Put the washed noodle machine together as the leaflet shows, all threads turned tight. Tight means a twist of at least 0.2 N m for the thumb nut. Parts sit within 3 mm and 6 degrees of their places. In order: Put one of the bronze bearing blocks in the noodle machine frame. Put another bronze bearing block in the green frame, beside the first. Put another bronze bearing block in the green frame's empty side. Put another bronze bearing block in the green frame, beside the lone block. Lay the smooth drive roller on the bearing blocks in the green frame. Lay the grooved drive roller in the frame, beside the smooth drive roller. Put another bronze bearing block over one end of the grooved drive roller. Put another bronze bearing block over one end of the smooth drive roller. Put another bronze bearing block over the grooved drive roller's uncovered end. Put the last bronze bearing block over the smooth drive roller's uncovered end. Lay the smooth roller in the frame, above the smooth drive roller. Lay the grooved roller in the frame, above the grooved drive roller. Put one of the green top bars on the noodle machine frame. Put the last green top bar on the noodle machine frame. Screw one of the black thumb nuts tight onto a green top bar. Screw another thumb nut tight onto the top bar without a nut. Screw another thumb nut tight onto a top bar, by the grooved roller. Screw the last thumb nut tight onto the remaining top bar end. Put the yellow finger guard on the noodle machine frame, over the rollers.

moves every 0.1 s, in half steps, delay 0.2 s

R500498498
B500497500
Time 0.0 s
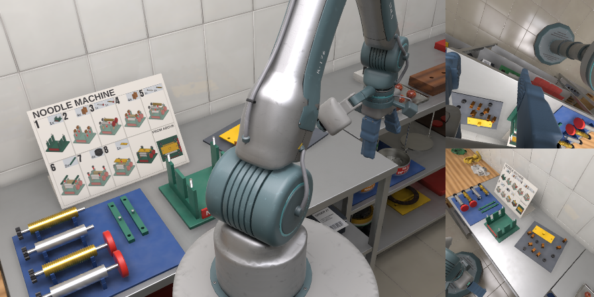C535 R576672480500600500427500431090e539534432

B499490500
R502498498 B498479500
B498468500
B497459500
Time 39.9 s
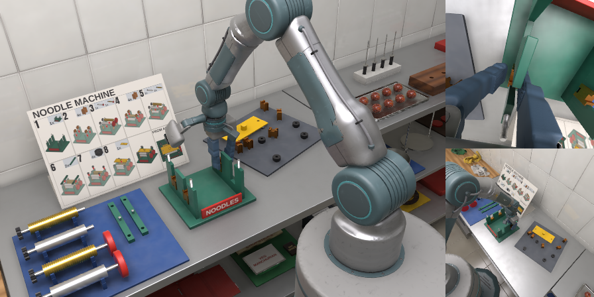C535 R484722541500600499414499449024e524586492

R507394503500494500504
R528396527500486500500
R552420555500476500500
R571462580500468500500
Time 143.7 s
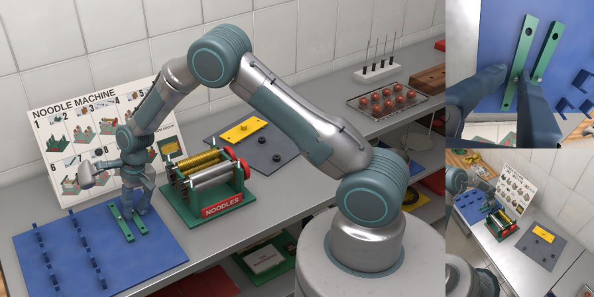C535 R421734501480597489416478451024e494603477

hold
hold
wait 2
R504480499
R510456500
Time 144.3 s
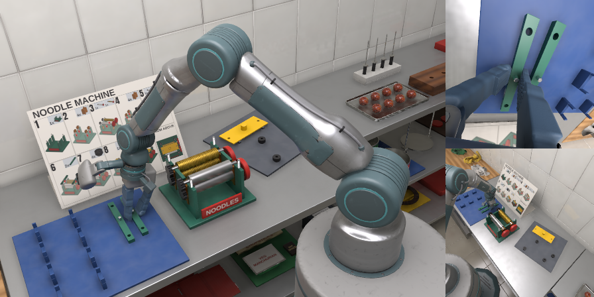C535 R421734501480597489416477451017e494603477

R525428505
R543414512
R554410518
R561416519500498498500
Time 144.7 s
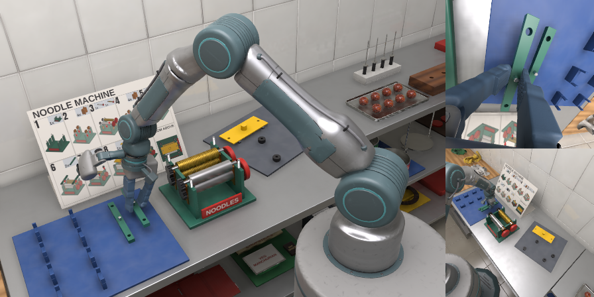C535 R423727502480597489416477451017e498597476

R567422519
R571426521
R572432522
R567442519498498498500
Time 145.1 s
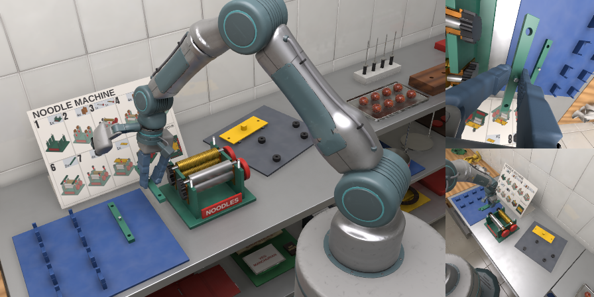C535 R437707506480597489416477450017e511584474

R552460514
R537474511
R528488509
R526496507
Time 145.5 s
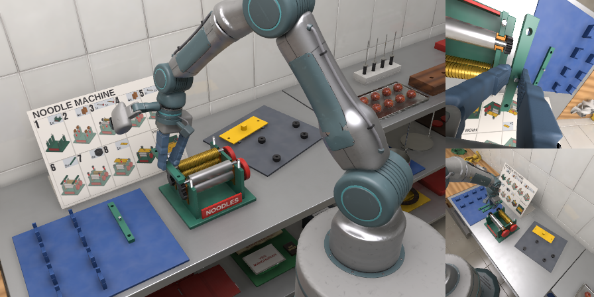C535 R449697510480597488417477450017e522576472

R517498503
R508496500
hold
hold
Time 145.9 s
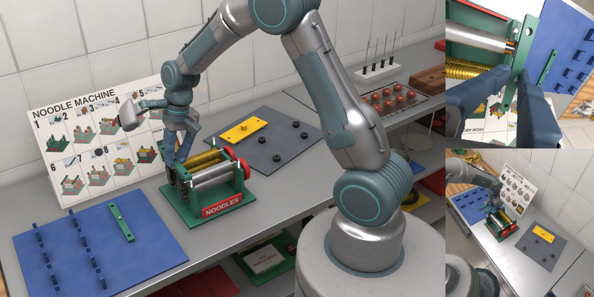C535 R453697511480597488417477450017e525575472

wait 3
R511502506500500498500
R519510513501500496500
R516512511
R509510502
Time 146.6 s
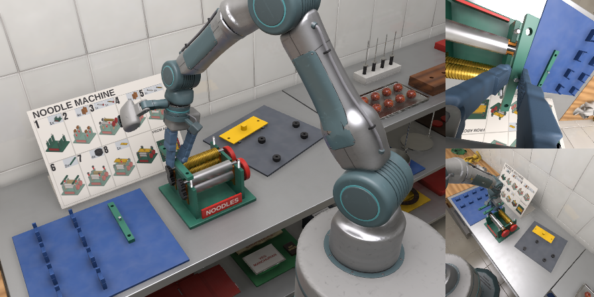C535 R455698512482598488416478450017e525575472

R504508499
R502508500
R502504500
hold
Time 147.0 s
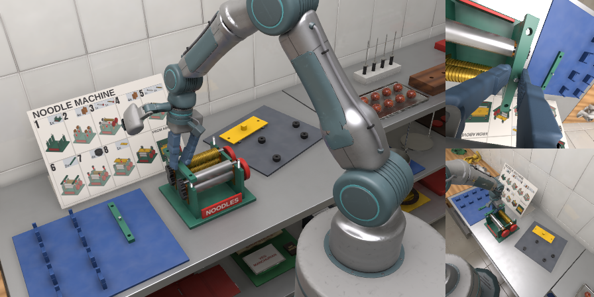C535 R456700513482598488416479450017e524576474

hold
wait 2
R502508498
R500520498
R500522498
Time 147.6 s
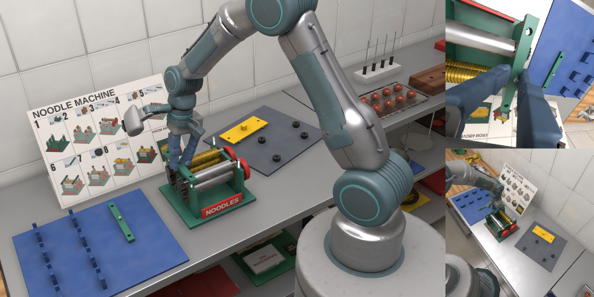C535 R456701513482598488416479450017e524576474

R502516500
R506506499
R508500500
hold
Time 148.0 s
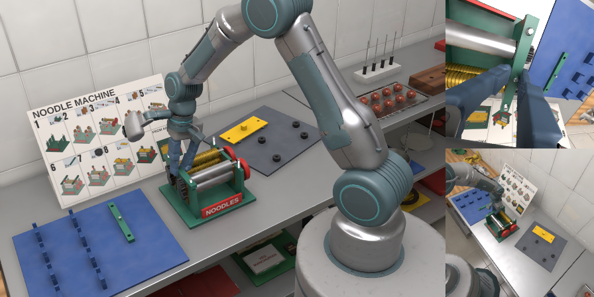C535 R456706513482598488416479450017e522578476

hold
hold
R504498499500500500510
hold
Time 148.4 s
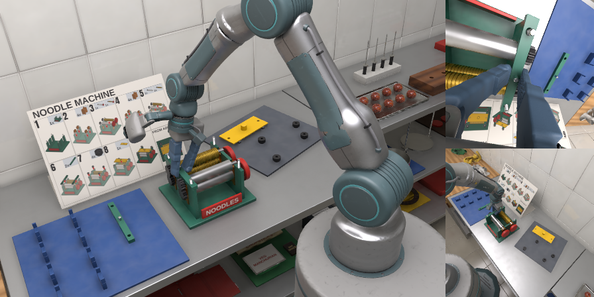C535 R456706513482598488416479450017e522578476

hold
hold
hold
hold
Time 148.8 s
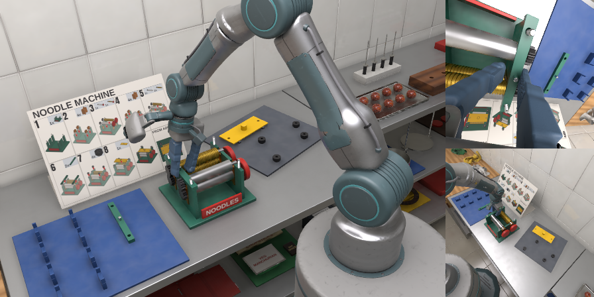C535 R456706513482598488416479450028e522578476

R502476500
R500456498
R495452495500500500497
R488464492
R471476487
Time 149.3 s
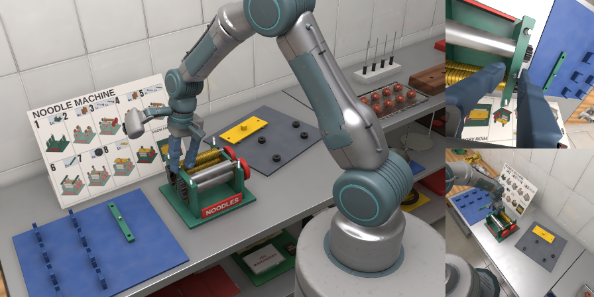C535 R456702513482598488416479450028e524576474

R453488479
R428506467500500502500
R406524457500502502500
R397540453
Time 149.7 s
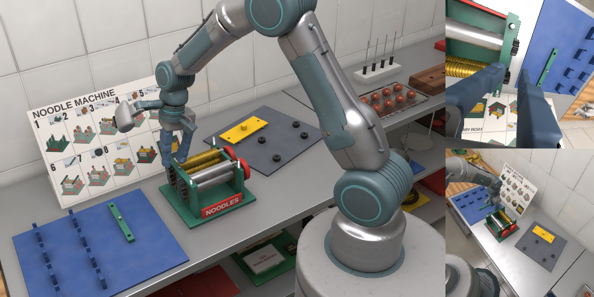C535 R450697511482598488416479450028e522576472

R399554453
R408564457501502504500
R417570463
R440568473
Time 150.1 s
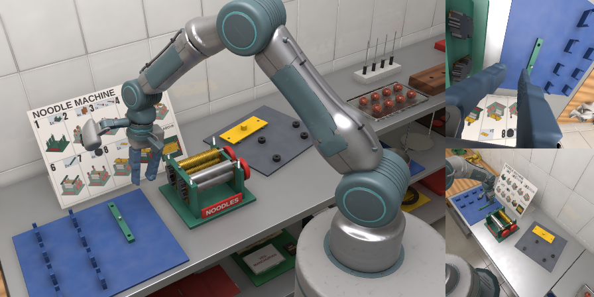C535 R428705501483598489416479451025e508585471

R460562483499500504500
R480546492
R493534497
R500516498
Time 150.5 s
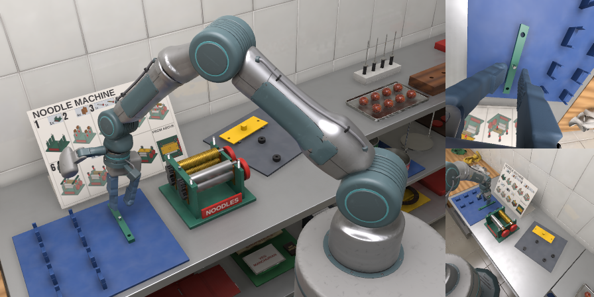C535 R414721495481598489415478451025e495598471

R502504500
hold
hold
R502514500
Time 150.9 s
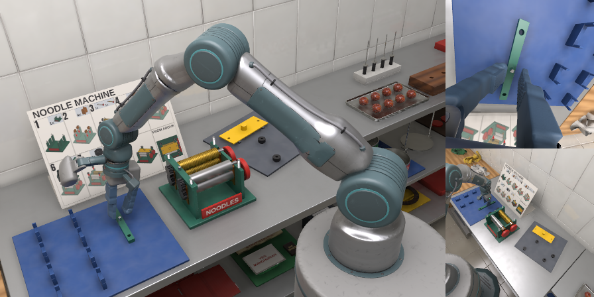C535 R413726494480597489416477451025e493601472

R502530500
R502536502
R502532502502500502500
R504520501
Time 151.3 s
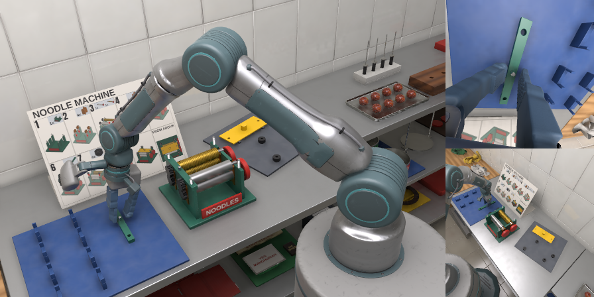C535 R413730494480597488416477451025e491603472

R504508499
R504502501
hold
hold
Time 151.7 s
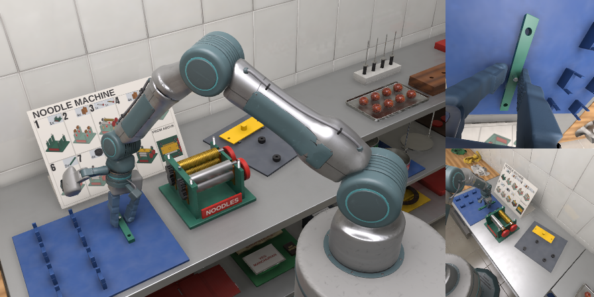C535 R413734495480597490416477451024e490605473

R502502500500500500477
hold
hold
hold
hold
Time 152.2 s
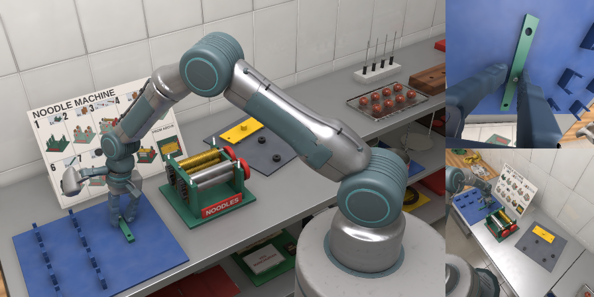C535 R413734495480597490416478451024e490605473

hold
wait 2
R504478499
R509452502
R524422509
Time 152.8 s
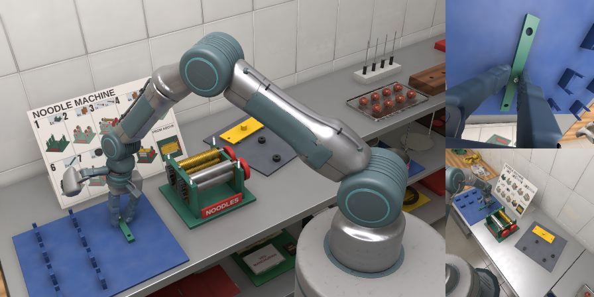C535 R413734495480597489416477451018e490605473

R542406518
R558408525
R567420531
R576430536
